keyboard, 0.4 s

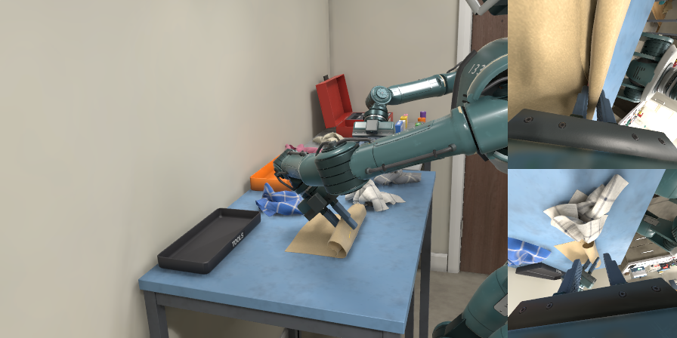R 293 378 1289, -26 74 -62, 92 -1 -39, 41. L 194 474 1086, 63 72 -28, 66 -69 -29, 16. Base. Camera 499, -2 28 96, 100 7 0

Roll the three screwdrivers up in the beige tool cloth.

L> x5
